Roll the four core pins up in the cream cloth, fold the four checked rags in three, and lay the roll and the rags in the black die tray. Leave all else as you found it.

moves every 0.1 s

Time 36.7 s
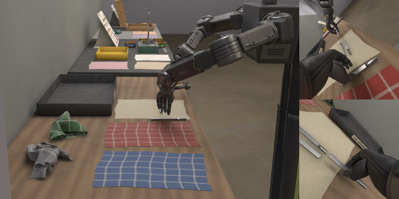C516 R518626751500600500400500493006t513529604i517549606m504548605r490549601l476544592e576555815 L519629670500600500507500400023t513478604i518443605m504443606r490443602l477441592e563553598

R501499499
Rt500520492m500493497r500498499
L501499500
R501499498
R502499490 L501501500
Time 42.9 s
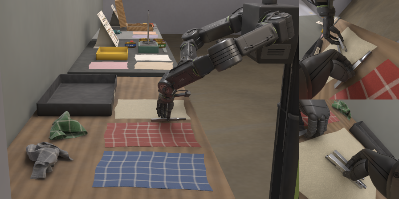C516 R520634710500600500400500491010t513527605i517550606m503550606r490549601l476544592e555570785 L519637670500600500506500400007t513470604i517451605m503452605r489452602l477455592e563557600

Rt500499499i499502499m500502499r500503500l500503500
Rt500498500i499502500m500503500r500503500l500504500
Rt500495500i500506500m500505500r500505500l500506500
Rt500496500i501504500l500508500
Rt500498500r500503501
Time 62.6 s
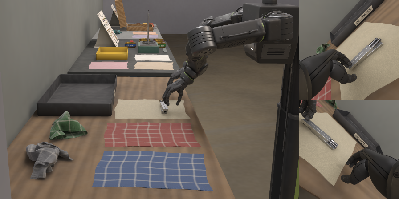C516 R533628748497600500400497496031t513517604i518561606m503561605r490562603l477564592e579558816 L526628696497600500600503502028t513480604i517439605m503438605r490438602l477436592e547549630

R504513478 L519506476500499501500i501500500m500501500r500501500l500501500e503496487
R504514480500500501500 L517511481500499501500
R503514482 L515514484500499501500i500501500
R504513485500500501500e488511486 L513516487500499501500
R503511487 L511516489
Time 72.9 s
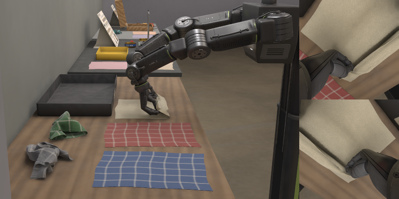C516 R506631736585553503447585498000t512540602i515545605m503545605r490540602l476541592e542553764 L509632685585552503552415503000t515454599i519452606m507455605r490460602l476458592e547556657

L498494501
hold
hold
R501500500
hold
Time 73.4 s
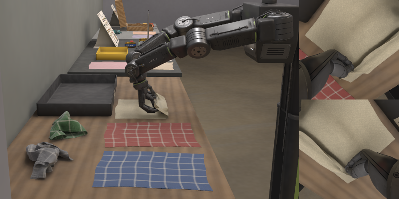C516 R505631736585553503447585498000t512540602i515545605m503545605r490540602l476541592e542553763 L507631686584553503553416502000t515454599i519452606m507455605r490460602l476458592e547556659

hold
L503499499
hold
hold
R503498500
hold
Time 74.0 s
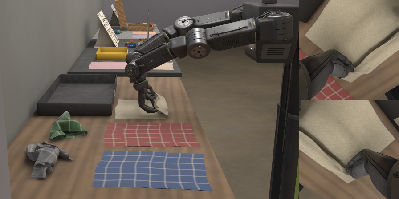C516 R506631736585553503447585498000t512540602i515545605m503545605r490540602l476541592e542553763 L507631686584553503553416502000t515454599i519452606m507455605r490460602l476458592e547556659

L503499499501500500500
R502499500
hold
hold
R501501499500500503500 L502500498499500503500
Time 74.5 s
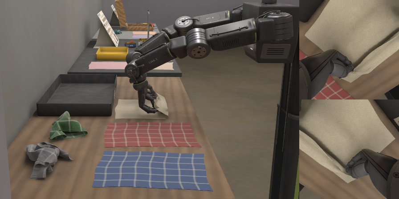C516 R506631737585553503447585498000t512540602i515545605m503545605r490540602l476541592e542553764 L507631686584553503553415502000t515454599i519452606m507455605r490460602l476458592e547556659

R500502499500500506500 L502501498499500505500
R499503499500500508500 L502501498499500508500
R499502499500500508500 L502501499500500508500e495486484
R500501500499500506500
hold
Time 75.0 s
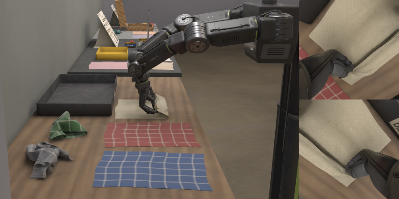C516 R505632736580560503440580498000t512540602i515545605m503545605r490540602l476541592e543551768 L507632686580560503560420503000t515454599i519452606m507455605r490460602l476458592e545550654

hold
L501499499500500501500
hold
R502499499 L502499499
hold
hold
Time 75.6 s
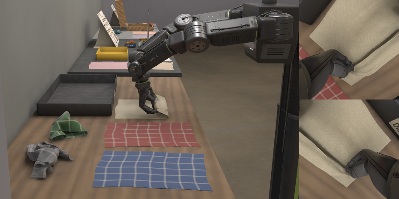C516 R505632736579561503439579497000t512540602i515545605m503545605r490540602l476541592e543551768 L507632686579561503561421502000t515454599i519452606m507455605r490460602l476458592e545549653

hold
R501499500501500501500t503512494i501488495r500501500 Lt503477482i497524487m497511494r500499500
Rt502503498i501493497m500498498r499504500l500504500 L501499500500500501500t500490494i498515493m497507496r500496500l500496500
R501498500500501502500t501490502i501504500m500505500r500508500l500510500 Lt499512504i499500499m499495500r500492500l500490500
R501498499500501502500t501486503i501508500m500507500r500511500l500511500 L500499500500500502500t500521506i499493500m501491501r500489500e501504498
Rt501485503i501509500m501508500r500510500l500507500 Lt500524506m500490501
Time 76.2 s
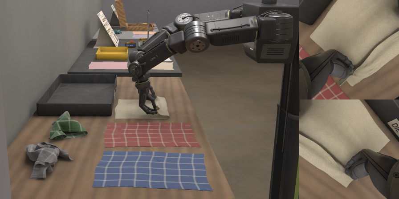C516 R505632736578563503437578498002t513534603i517548605m503549605r490547602l476549592e543550769 L507632686578562503562422502000t513460601i519452605m504452604r490453602l476450592e545549653

R501499499t500491502i501506500m500505500l501505500 Lr500494500l501495499
Rt500497500i500502500m500501500 Lt500506501m500499500
R501499500 Lt499500500r500499500
Ri500499500 Lt500498500m500501500l500499500
Lt500498500
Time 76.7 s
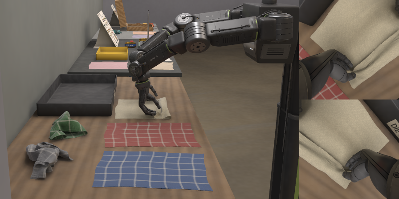C516 R504632736578563503437578498014t513526604i517553605m503553605r489553602l477554592e543550769 L506632686578563503563422502015t513475605i518447605m503447605r490447602l477445591e545549652

hold
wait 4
R497499499500499503500m500501500l500501500 L498499499500500503500
R493498499500499507500t500499500i500501500r500501500l500502500 L493498499500500507500t500501500i500499500m500499500r500499500l500499500
R488497499499499510500 L489497498500500510500e500497492
R487497499499500513500t500497500i500503500m500503500r500503500l500503499 L487497498500500513500t500503500i500497500m500497500r500497500l500497500e499497488
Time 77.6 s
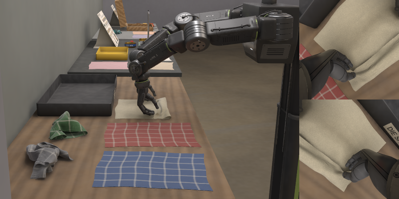C516 R502632736574567503433574498015t513525604i518553605m503553605r489554602l477556592e543549770 L504632686574567502567426503015t513475605i518447605m503446605r490446602l477444591e545548651

R486496499499500514500 L486496498500500514500e500496486
R486494499499500515500t500497500i500503500m500503500r500503500l500503500 L486494499500500515500t500503500e500493486
R487492499499500515500t500497500i500503500m500502500r500503500 L487492499500499515500t500503500i500498500m500498500r500497500l500498500e500491486
R490490499499500515500t500497500i500503500m500503500r500503500l500503500 L489490499500499515500i500498500m500498500l500498500e499490486
R492489499500500513500 L491490499500500513500t500502500i500497500m500497500r500497500l500497500e500491488
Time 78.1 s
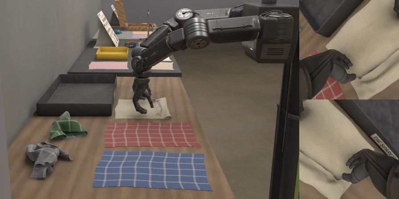C516 R495630736558581502419558497024t513521604i518558605m503557605r489558602l477560592e543544774 L497630685558581503581442503023t513478605i518443605m503443605r490442602l477441591e544544644

R494491500500500511500 L493490499500500511500t500502500e500493490
R497493499500500507500 L496493499500500507500
L499496500500500504500
R500498500
hold
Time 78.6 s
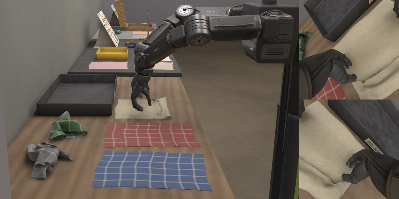C516 R493628736550587502413550497026t513520604i518559605m503559605r489559602l477561591e544540776 L495628685550587502587450503027t512480605i518441605m503441605r490441602l477439591e544541641

hold
hold
R496499499500500505500i500501500r500501500e501505502 L495499499500500505500e500505499
R489499499499500510500t500499500m500501500l500501500e502508504 L489499499499500509500t500501500i499499500m500499500r500499500l500499500e501505497
R482499499499500515500e502507504 L482500499499500515500e500507497
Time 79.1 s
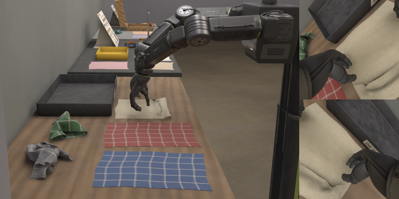C516 R490628736544590502410544496027t513520604i518559605m503559605r489560602l477561591e544541777 L492628685544590502590456503027t512481605i518441605m503441605r490440602l477439591e544542641

R477500499499500518500t500498500i500501500m500501500r500501500 L477500499499500518500i500499500m500499500r500499500l500499500e501508497
R473500499499500521500l500501500 L474501498499500521500t500501500l500499500e501509497
R472502498499500522500m500501500e501511500 L472502498499500522500i500499500e501511499
R472505498499500522500 L471505498499500522500e501515503
R473510498499501521500 L471509499499500521500e503522504
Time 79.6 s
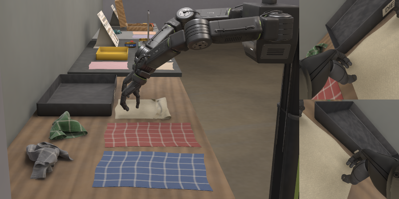C516 R478630735516599501401516496029t513518604i518560605m503561605r489561602l477562591e545544778 L479630684516599500599484504029t512481605i517439605m503440605r490439602l477438591e545545640

R476515499499501519500 L474515499500500519500e503529506
R480518499499500516500 L479519499500500517500e504532507
R488514498499500511500 L487515499
L494508499500500506500
R500502499500500503500
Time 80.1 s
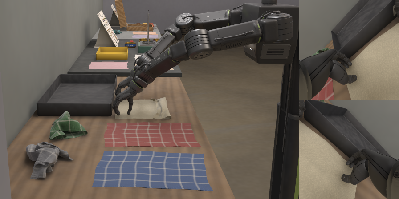C516 R470636735499600499400499497030t513518604i518560605m503561605r489561602l477562591e544550775 L471636684499600500600501504029t512481605i517439605m503440605r490439602l477438591e546554642

hold
hold
hold
R501500500 L502500499
R501502500 L502503500
R501505500 L501505500500500501500
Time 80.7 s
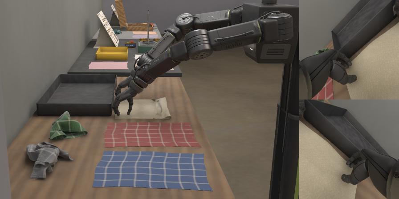C516 R470636735498600500400498496030t513518604i518560605m503561605r489561602l477562591e545551775 L471636684499600500600501504029t512481605i517439605m503440605r490439602l477438591e546555642

R501506500 L501506500
R501505500 L501504499
R502504500 L502504499
Rt500502500i500498500m500498500r500498500l500498500 Lt500498500i500502500m500502500r500502500l500502500
Rt500504500m500499500r500495500l500495500 L501503500t501493499i500503500r500505500l500505500
